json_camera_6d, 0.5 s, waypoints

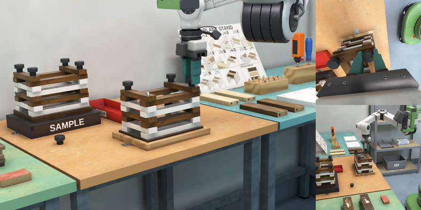R 104 -79 1620, 3 97 23, 57 17 -81, 29. Base. Camera 1280, -3 -97 -23
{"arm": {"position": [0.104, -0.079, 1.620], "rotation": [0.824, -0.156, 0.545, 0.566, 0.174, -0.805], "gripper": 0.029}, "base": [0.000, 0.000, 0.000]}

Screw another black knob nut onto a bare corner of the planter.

{"arm": {"position": [0.104, -0.080, 1.619], "rotation": [0.999, -0.022, -0.035, -0.029, 0.232, -0.972], "gripper": 0.044}, "base": [0.000, 0.000, 0.000]}
